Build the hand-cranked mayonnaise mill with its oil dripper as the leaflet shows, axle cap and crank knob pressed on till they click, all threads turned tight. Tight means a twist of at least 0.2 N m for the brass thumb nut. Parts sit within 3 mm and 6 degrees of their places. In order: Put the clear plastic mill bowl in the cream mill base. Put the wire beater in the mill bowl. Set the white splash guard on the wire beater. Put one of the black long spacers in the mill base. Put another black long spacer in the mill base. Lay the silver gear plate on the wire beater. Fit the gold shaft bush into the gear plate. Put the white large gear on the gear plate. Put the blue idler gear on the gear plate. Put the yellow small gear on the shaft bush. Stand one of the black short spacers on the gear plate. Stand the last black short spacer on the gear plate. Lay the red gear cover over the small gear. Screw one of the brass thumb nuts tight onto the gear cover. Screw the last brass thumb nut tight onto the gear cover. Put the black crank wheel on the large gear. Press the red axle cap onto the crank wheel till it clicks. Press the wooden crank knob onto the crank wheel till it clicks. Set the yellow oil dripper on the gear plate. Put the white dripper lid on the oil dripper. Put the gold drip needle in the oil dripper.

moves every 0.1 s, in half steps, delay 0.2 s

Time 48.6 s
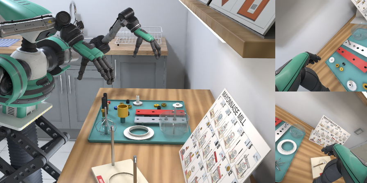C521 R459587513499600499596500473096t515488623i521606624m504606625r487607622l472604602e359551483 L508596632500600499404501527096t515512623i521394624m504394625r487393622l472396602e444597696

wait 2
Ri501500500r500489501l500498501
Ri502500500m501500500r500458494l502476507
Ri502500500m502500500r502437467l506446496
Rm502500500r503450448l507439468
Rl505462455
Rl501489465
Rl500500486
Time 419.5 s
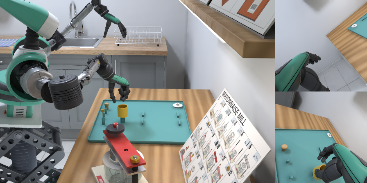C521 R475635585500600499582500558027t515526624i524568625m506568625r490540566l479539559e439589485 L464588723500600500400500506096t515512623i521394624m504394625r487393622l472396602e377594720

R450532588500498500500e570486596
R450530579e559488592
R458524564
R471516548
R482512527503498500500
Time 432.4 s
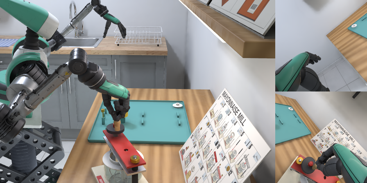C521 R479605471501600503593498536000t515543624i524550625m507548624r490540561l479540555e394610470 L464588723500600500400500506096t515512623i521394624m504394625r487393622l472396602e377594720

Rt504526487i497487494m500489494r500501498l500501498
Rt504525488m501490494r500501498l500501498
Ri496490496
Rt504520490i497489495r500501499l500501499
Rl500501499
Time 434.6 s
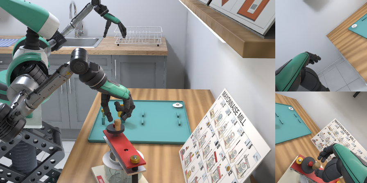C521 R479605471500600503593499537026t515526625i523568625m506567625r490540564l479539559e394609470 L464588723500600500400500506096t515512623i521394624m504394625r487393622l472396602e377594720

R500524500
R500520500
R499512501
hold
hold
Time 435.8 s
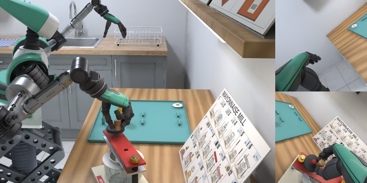C521 R479611471500600503593499537016t515532625i524563625m506563625r490540566l479539559e391611470 L464588723500600500400500506096t515512623i521394624m504394625r487393622l472396602e377594720

Rt500499500i500494500m500501500
Rt500505498i499498499m500498499
Rt500508497i499498498m500496498r500500498l500501498
Rr500500497l501500497
Rt500506498l501500497
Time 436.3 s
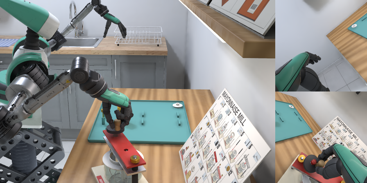C521 R479611471500600503593499537011t515533625i524558626m506561626r490540566l479539559e391611470 L464588723500600500400500506096t515512623i521394624m504394625r487393622l472396602e377594720

Rt500504499m500497499r500500497l501501498
Rr500501498
Rr500501498l500501499
hold
hold
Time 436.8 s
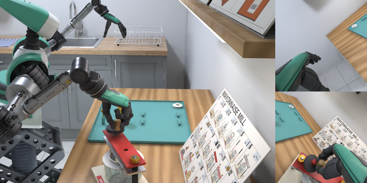C521 R479611471500600503593499537010t515535624i524559625m507560626r490541562l479540556e391611470 L464588723500600500400500506096t515512623i521394624m504394625r487393622l472396602e377594720

R500496500
hold
R500494500
hold
hold
Rt501506499
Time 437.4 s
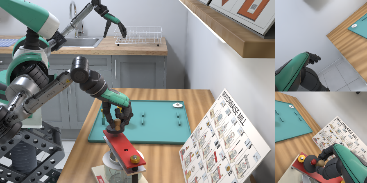C521 R479611471500600503593499537010t515535625i524559625m507560626r490541561l479540555e391611470 L464588723500600500400500506096t515512623i521394624m504394625r487393622l472396602e377594720

Rt501507498m499496498r500500499l500500499
hold
R500498500t500504499i500499500m500498499
R500502500t500499500i500499500m501501500r500500501l500500501
Ri500501500m501502501
Rt500498500i500502500m500502501
Rt500498500i500503500m500503500
Rt500497500i500503500m500503500
Rt500493500i500507500m500506500r500500502l500500501
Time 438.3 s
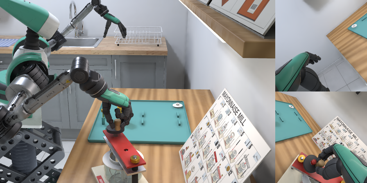C521 R479611471500600503593499537013t515533625i524560625m507561626r490541561l478540555e391611470 L464588723500600500400500506096t515512623i521394624m504394625r487393622l472396602e377594720

Ri500505500m500505500l500500502
R500498500t500499500i500501500m500500499r500499503
R500482500t500496499i500504500m500503499r500500502l500500502e511504501
R500464503t500491500i500509500m500509500r500500502
R499456520500498500500t500485500i500515500m500515500r500500502
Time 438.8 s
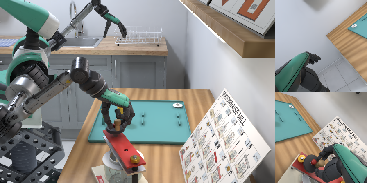C521 R479611471500600503593499537025t515527625i524567625m507567626r490541563l478540557e391611470 L464588723500600500400500506096t515512623i521394624m504394625r487393622l472396602e377594720

R499462541500496500500t500487500i500512500m500513500
R501486569500492500500l501499502
R501514594500488500500
R500532605500486500500l501499501e491512502
R500534608500486500500e493510501
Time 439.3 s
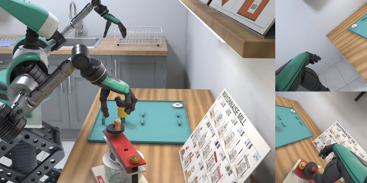C521 R480603479500600503592498539055t515512624i524581625m507582625r490540566l478540559e395609470 L464588723500600500400500506096t515512623i521394624m504394625r487393622l472396602e377594720

R500534608500488500500e501506501
R500534608500488500500
R500532608500488500500
R499534606500486500500
R500534608500486500500e524490497
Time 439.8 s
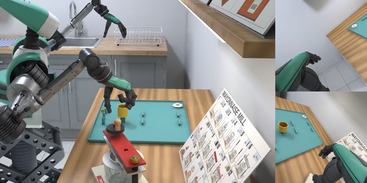C521 R480611506500600502587499549057t515511624i524582625m507583625r490540566l479539560e394610470 L464588723500600500400500506096t515512623i521394624m504394625r487393622l472396602e377594720

R501534606501488499500
R501534606501488499500
R500530608500486500500
R499532606500486500500
R499532606500488500500
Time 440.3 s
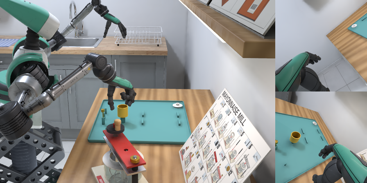C521 R480620533500600501581500559057t515511624i524582625m507583625r490540566l479539560e401606470 L464588723500600500400500506096t515512623i521394624m504394625r487393622l472396602e378595720

R501534606501488499500
R501532606501488499500
R499530598500488500500
R498526585500490500500
R501520564501492499500e555476526
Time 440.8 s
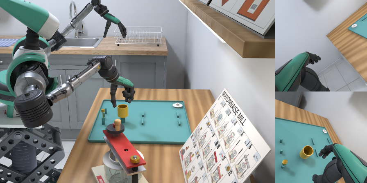C521 R480629560500600500574500568057t515511624i524582625m507583625r490540566l479539560e419597473 L464588723500600500400500506096t515512623i521394624m504394625r487393622l472396602e377594720

R502512544501494499500e536480519
R500504521e519488510
Re507498502
hold
hold
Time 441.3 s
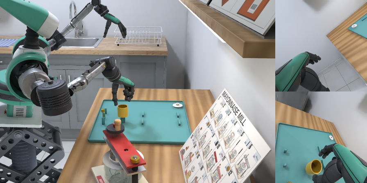C521 R480633575500600500569501572057t515511624i524582625m507583625r490540566l479539560e432591479 L464588723500600500400500506096t515512623i521394624m504394625r487393622l472396602e377594720

R500500500
R500500500
R500506500
R501516499
R501526499
R501532499
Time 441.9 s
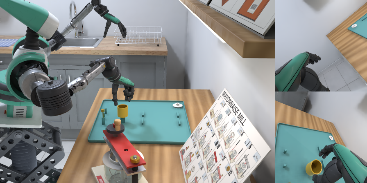C521 R480634576500600500569500572057t515511624i524582625m507583625r490540566l479539560e432591479 L464588723500600500400500506096t515512623i521394624m504394625r487393622l472396602e377594720

R500532500
R500526500
R499518499
R499508499
hold
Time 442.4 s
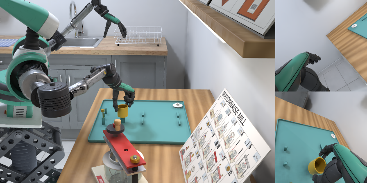C521 R481641575500600500569500572057t515511624i524582625m507583625r490540566l479539560e432593479 L464588723500600500400500506096t515512623i521394624m504394625r487393622l472396602e377594720

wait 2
Rt500503500i500497500m499497500
Rt500505500i500495500m499495500
Rt500505500i500495500m500495500
Rt500505500i500495500m500495500
Rt500504500i500495500m500495500
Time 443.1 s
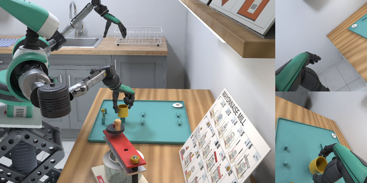C521 R481642575500600500569500572054t515512624i524581625m506582625r490540566l479539560e431593479 L464588723500600500400500506096t515512623i521394624m504394625r487393622l472396602e377594720

Rt500504500i500495500m500495500
Rt500499500i499500500m500498500
Rt500505499i499498499r500500499
Rt501512498i499496499m500497499r500500497l500500498
Rt501516497i499493499m500495498
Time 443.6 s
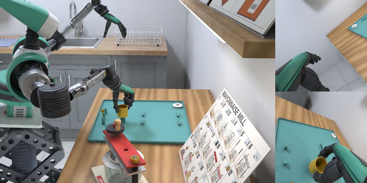C521 R481642575500600500569500572045t515515625i524575625m506575625r490540566l479539560e431593479 L464588723500600500400500506096t515512623i521394624m504394625r487393622l472396602e377594720

Rt501514498m500494498r500500497l501500497
Rt500514498i499492499m500493498r500500497
Rl501501497
Rr500500497
Rl500500498
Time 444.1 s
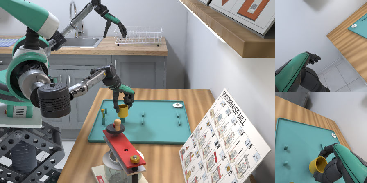C521 R481642575500600500569500572042t515518624i524574625m506575625r490540562l479539556e431593479 L464588723500600500400500506096t515512623i521394624m504394625r487393622l472396602e377594720

R500496500r500500497l500500498
R500482500
R500462500
R500444500t501514498r499501498l500501498
R500436494
R502440469
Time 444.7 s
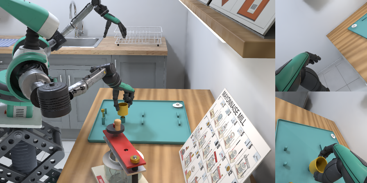C521 R481639575500600500569500572042t515518624i524574625m506575625r491540558l479540553e431593479 L464588723500600500400500506096t515512623i521394624m504394625r487393622l472396602e377594720

R505450442r500502499l500501499
R506456417500502500500
R505458401
R506458395500502500500
R506456395e441530483
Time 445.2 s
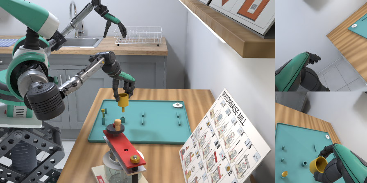C521 R481625565500600500570500572042t515518624i524574625m506575625r490542556l478542551e424594475 L464588723500600500400500506096t515512623i521394624m504394625r487393622l472396602e377594720

R506458395499502501500e452530489
R506458395499504501500e463528495
R508456396
R507458394499502501500
R506460393499502501500
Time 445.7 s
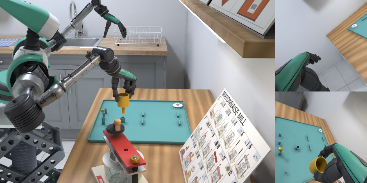C521 R482614538500600501571499570042t515518624i524574625m506575625r490543556l478542551e409602470 L464588723500600500400500506096t515512623i521394624m504394625r487393622l472396602e378595720

R506458395499502501500
R506458395499502501500
R508458396499502501500e507500502
R507458394499502501500e515496502
R507456394499504501500e521490503
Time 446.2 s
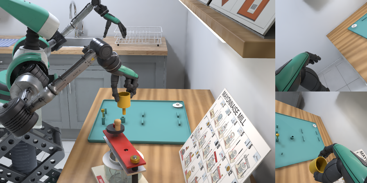C521 R484603512499600501572500569042t515518624i524574625m506575625r490543556l478542551e404604470 L464588723500600500400500506096t515512623i521394624m504394625r487393622l472396602e377594720

R507458394
R508458396
R507460394497502500500
R506468395497504500500
R507504403
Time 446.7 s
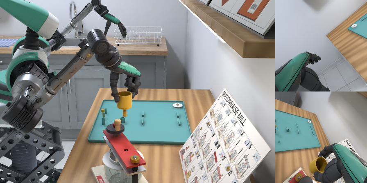C521 R485593485499600502573500568042t515518624i524574625m506575625r490543556l478542551e409601470 L464588723500600500400500506096t515512623i521394624m504394625r487393622l472396602e377594720

R508544413499502501500
R506566422
R505564434499502501500
R503548452
R502532469497502500500
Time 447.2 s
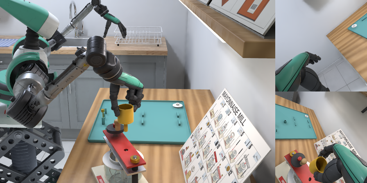C521 R486597461499600502574500567042t515518624i524574625m506575625r490543556l478542551e412598471 L464588723500600500400500506096t515512623i521394624m504394625r487393622l472396602e377594720

R501516483
hold
hold
hold
hold
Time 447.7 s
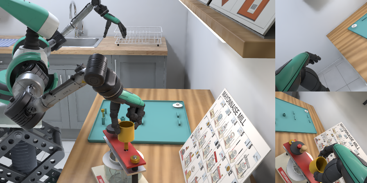C521 R487605454498600501575501566042t515518624i524574625m506575625r490543556l478542551e411599471 L464588723500600500400500506096t515512623i521394624m504394625r487393622l472396602e377594720

hold
R499498501
hold
hold
R500498500
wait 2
R500506500
R500512503503500500500
R499516501
R500512500
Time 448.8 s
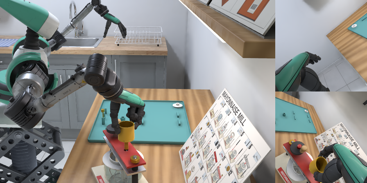C521 R487605454498600501575501566042t515518624i524574625m506575625r490543556l478542551e411599471 L464588723500600500400500506096t515512623i521394624m504394625r487393622l472396602e377594720

hold
R501508499
hold
hold
R500506497
R501502499
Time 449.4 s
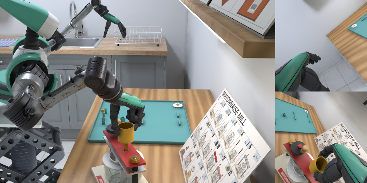C521 R487606454499600502575500566041t515518624i524574625m506574625r490543556l478542551e410599470 L464588723500600500400500506096t515512623i521394624m504394625r487393622l472396602e377594720

R503502497
R506504497
R503504500
hold
R499504501
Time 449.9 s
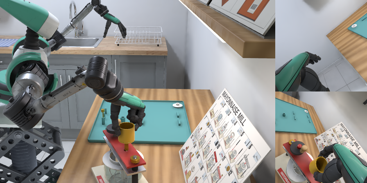C521 R487606454498600502575500566042t515518624i524574625m506574625r490543556l478542551e410599470 L464588723500600500400500506096t515512623i521394624m504394625r487393622l472396602e377594720

R497504503
R497504500
R496504496
R497504494
R500504494
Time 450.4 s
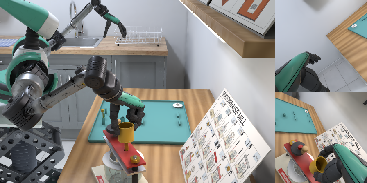C521 R486606455498600502575500566042t515518624i524574625m506574625r490543556l478542551e409599470 L464588723500600500400500506096t515512623i521394624m504394625r487393622l472396602e377594720

R503502495
R504504496
R504504499
R503504500
R501504501
